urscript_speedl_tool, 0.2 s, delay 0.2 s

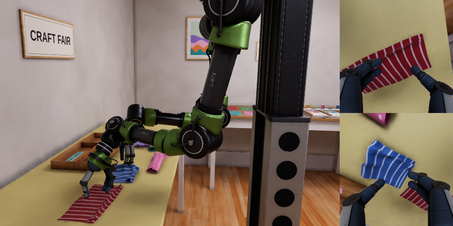R -200 438 1195, -12 99 2, 47 7 -88, 49, tips 0 -34 145, 12 33 146, -12 33 147. L -260 460 936, -13 99 -1, -65 -9 -76, 62, tips 0 40 145, 12 -39 146, -12 -39 147. Base. Camera 1326, 0 18 98, 100 -1 0

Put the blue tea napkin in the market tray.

speedl(in_tool([0.016, -0.092, 0.013, -0.01, 0.13, 0.60]), a=5) # right
rq_move(155) # right
set_thumb([0.000, 0.000, 0.000]) # right
set_index([0.000, 0.000, 0.000]) # right
set_middle([0.000, 0.000, 0.000]) # right
speedl(in_tool([-0.046, -0.037, 0.026, 0.06, 0.11, -0.67]), a=5) # left
rq_move(129) # left
set_thumb([0.000, 0.000, 0.000]) # left
set_index([0.000, 0.000, 0.000]) # left
set_middle([0.000, 0.000, 0.000]) # left
set_base([0.000, 0.000, 0.00])
